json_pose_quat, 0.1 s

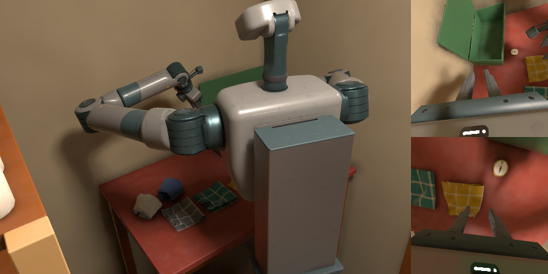R 447 -117 86, -11 -4 -99, 35 -94 0, 56. L 634 105 305, 48 -34 -81, -83 -49 -29, 30. Base. Camera -766 358 980, 85 -17 -50, -24 -97 -7
{"right": {"position": [0.447, -0.117, 0.086], "rotation": [0.010, 0.982, 0.178, -0.059], "gripper": 0.056}, "left": {"position": [0.634, 0.105, 0.305], "rotation": [0.016, 0.805, -0.507, 0.309], "gripper": 0.030}, "base": [0.000, 0.000, 0.000]}

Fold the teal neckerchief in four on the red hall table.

{"right": {"position": [0.447, -0.118, 0.087]}, "left": {"position": [0.597, 0.122, 0.290], "rotation": [0.043, 0.857, -0.447, 0.254]}}
